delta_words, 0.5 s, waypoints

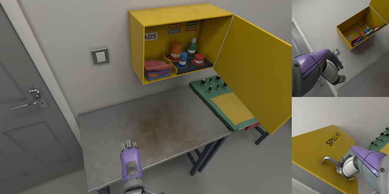R 524 424 375, -99 0 -11, -11 1 99, 0, tips 15 44 122, 22 50 126, 4 45 123, -11 44 120. L -41 572 281, -15 71 69, 15 71 -69, 22, tips 15 -28 124, 21 -65 125, 4 -66 125, -12 -66 122. Base. Camera 824, 1 70 71, 100 -2 0

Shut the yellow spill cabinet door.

R left 96 near 13 tipaway 0 open 1t503522489i497481491m501496498r500500500 L right 0 open 1i500500500m500500500r500500500 B500500500
